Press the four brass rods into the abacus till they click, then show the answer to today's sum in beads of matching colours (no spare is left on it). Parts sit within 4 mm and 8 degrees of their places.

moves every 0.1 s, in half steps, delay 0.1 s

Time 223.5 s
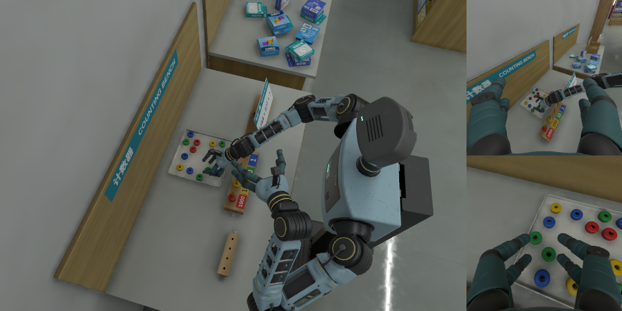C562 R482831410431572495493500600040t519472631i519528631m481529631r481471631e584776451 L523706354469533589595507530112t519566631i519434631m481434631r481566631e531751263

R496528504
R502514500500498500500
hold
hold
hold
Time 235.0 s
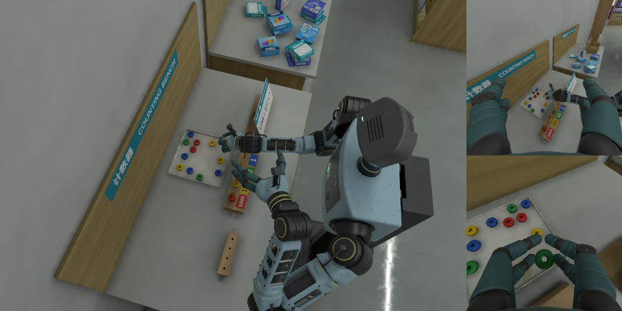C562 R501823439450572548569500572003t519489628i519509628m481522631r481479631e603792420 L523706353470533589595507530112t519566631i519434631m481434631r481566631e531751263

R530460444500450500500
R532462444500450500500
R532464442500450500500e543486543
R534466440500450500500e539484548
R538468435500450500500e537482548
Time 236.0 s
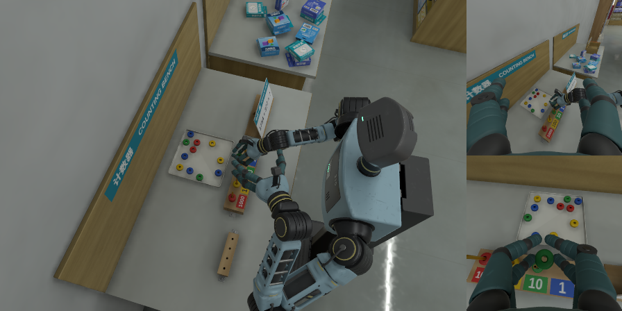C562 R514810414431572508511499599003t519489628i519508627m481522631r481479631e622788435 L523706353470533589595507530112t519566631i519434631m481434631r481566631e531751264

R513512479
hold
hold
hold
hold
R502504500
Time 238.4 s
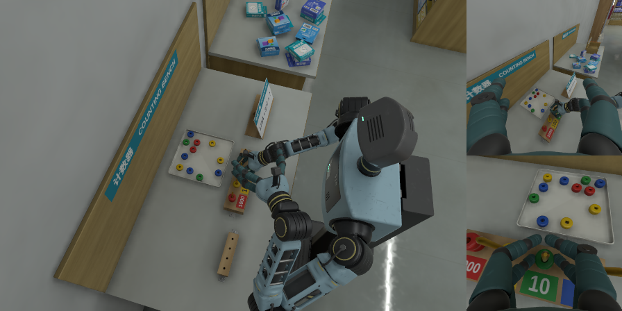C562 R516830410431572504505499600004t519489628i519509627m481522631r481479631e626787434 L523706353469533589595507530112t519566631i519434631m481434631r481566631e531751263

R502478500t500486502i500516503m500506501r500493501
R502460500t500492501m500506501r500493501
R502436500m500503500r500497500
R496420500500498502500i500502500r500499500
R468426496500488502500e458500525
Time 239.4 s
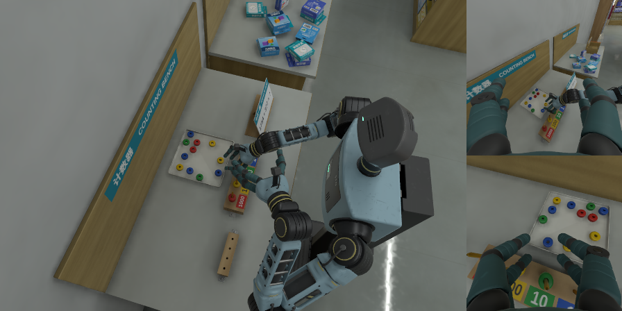C562 R504816408430571492488500599041t519472631i519528631m481529631r481471631e613787440 L523706353469533589595507530112t519566631i519434631m481434631r481566631e531751263

R421524491496454504500
R423526491496454506500
R423532493496454506500
R423538493498452506500
R421546493498454504500
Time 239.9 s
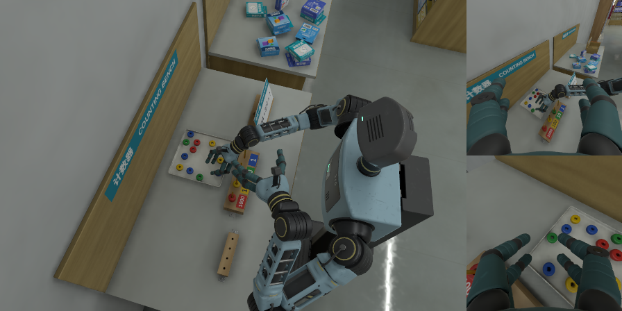C562 R487821405435569469457500590041t519472631i519528631m481529631r481471631e595782446 L523706353469533589595507530112t519566631i519434631m481434631r481566631e531751263

R423552493498456504500
R433556494498462504500
R449556493498470504500
R472550496498480504500
R488542497
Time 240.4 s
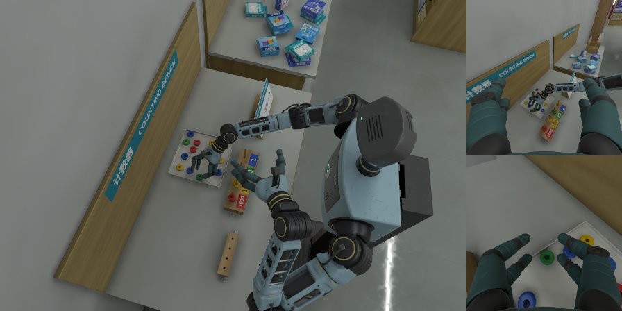C562 R472831403445567450433500574041t519472631i519528631m481529631r481471631e576778441 L523706354469533589595507530112t519566631i519434631m481434631r481566631e531751263

R498528498
R502514500
hold
hold
hold
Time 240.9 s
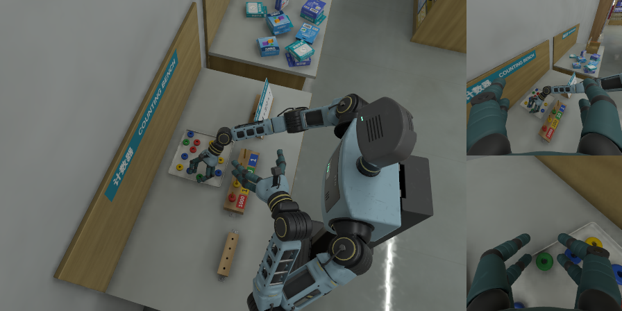C562 R470837403447566447429500571041t519472631i519528631m481529631r481471631e573777437 L523706353469533589595507530112t519566631i519434631m481434631r481566631e531751263

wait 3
R504496500
hold
hold
R502498500
hold
hold
R502516500
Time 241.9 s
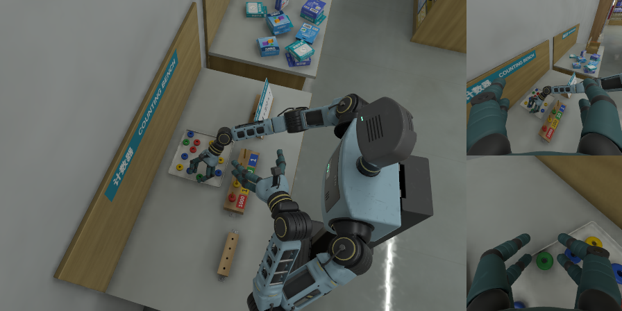C562 R470837403447566447429500571041t519472631i519528631m481529631r481471631e573777437 L523706353469533589595507530112t519566631i519434631m481434631r481566631e531751263

R502530500
R502530502
R502518500
hold
hold
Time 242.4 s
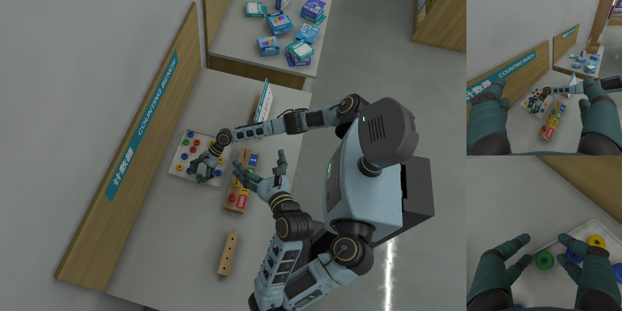C562 R470839402447566447429501571041t519472631i519528631m481529631r481472630e571777435 L524705353469533589595507530112t519566631i519434631m481434631r481566631e531751263

hold
hold
R504516502t500512500i500488500m500488500r500510501
R504518502
Rt500511500i500489500m500488500r500510501
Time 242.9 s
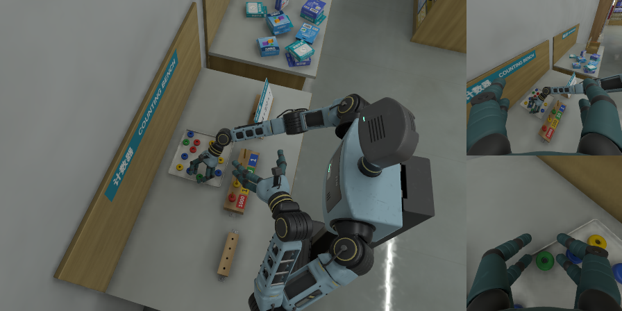C562 R470839402448566446429502571031t519477631i519524631m481524631r481473630e571777435 L524706353469533589595507530112t519566631i519434631m481434631r481566631e531751263

Rm500495500r500511500
Rt500502499i500497499m500497499r500503499
R500516504t500505498i500492497m500493497r500509498
R500502504t500508497i500488496m500489496r500514497
R502482506
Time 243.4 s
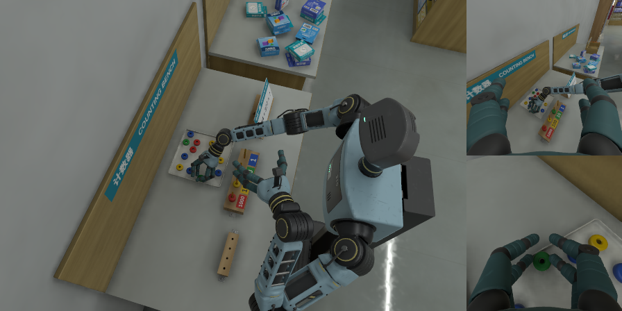C562 R471839402448566446429502571011t519486630i519513630m481514630r481474630e571777435 L524706353469533589595507530112t519566631i519434631m481434631r481566631e531751263

R514454507504510502500t500504499i500494498
R532428506502520502500t500501500
R559416506502532502500t500493503i500510503m500508503r500499502
R576418505500538502500
R583428507500544502500
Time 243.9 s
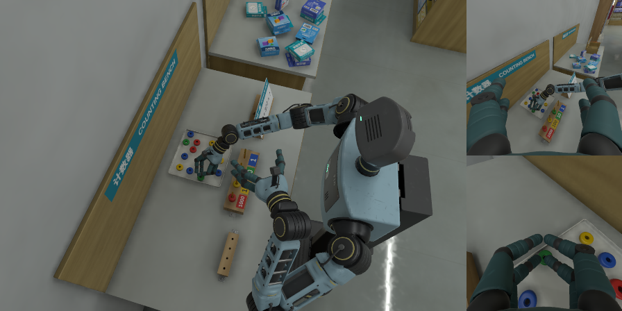C562 R474831404443567453436500577001t519490629i519507628m481507628r481487629e580778443 L523706354470533589595506530112t519566631i519434631m481434631r481566631e531751264

R583436507498546502500r500499501
R581444509498548502500
R581448511498548502500e592520492
R583452511500548500500
R587456512500548500500
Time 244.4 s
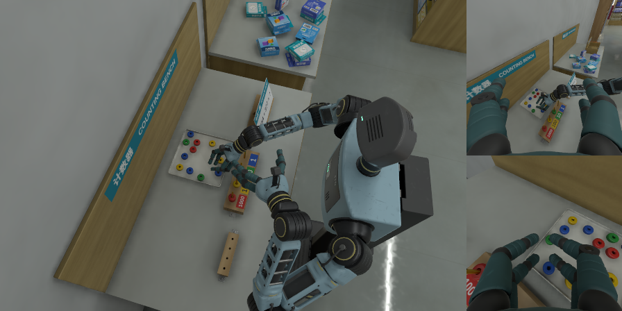C562 R491817406430566474466500594015t519485631i519516631m481515631r481484631e600782448 L523706354470533589595507530112t519566631i519434631m481434631r481566631e531751264

R593458512500548500500
R597462514500546500500
R591470514500540500500
R581482515500534500500e576500471
R561498512502524500500
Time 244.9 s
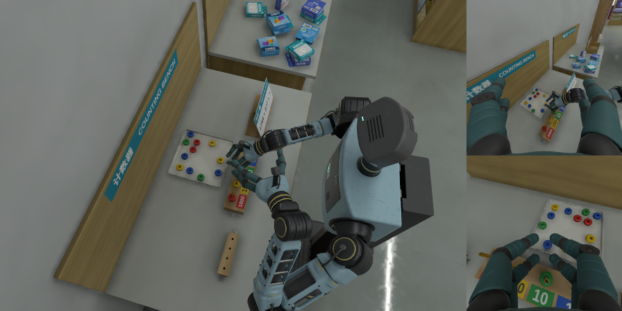C562 R509810409425566496495500600015t519485631i519516631m481516631r481484631e618785441 L523706353470533589595507530112t519566631i519434631m481434631r481566631e531751264

R543510507502516500500
hold
R512508501
hold
hold
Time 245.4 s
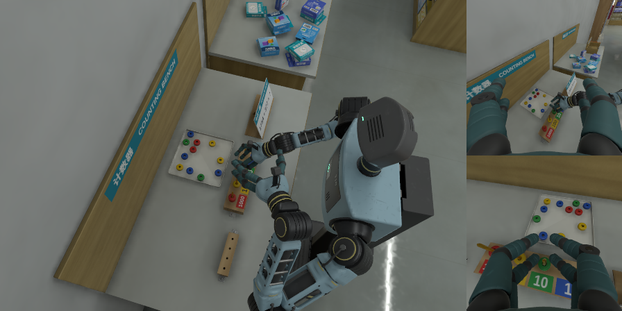C562 R516811410425566503504500600015t519485631i519516631m481516631r481484631e627785438 L523706353470533589595507530112t519566631i519434631m481434631r481566631e531751264

hold
R500482500500498500500t500494499i500506500m500506500r500494500
R492468501500494500500t500488499i500512500m500512500r500488500
R470462496500482500500t500489500
R447470493500470498500
R431484491502460498500
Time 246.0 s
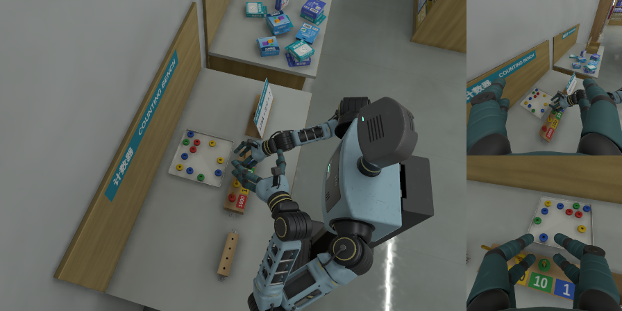C562 R515807410425567501501500600033t519475631i519524631m481524631r481476631e625785440 L523706353469533589595507530112t519566631i519434631m481434631r481566631e531751263

R429492491502454498500t500499500
R433500490502452498500
R437502492500452498500
R441506492500452498500
R443508492500452498500
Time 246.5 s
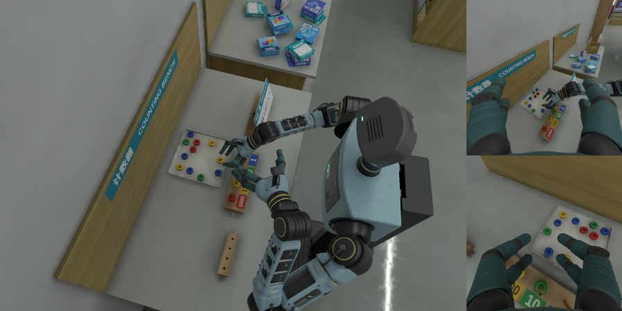C562 R501806408430568480471498596039t519473631i519528631m481527631r481473631e609782449 L523706354469533589595507530112t519566631i519434631m481434631r481566631e531751263

R445510494500452498500
R445512494500452498500
R445514494500450498500
R445516494502450498500
R445520494502452498500
